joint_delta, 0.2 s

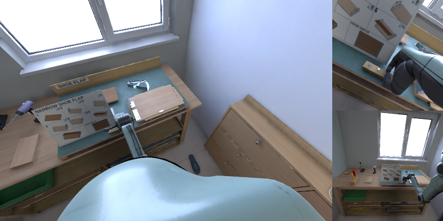R joints -2 9 99 7 -72 5, 640 75 62, 0 17 -98, 100 0 0, 0, tips 22 44 129, 25 66 131, 8 52 80, -13 50 71. Torso joints 752. Base. Head -26 54. Camera 96 -32 863, 53 -26 -80, -44 -90 0

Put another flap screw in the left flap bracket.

R500502510500488502501t501506497i501494496m500500498r500501497 B500500500
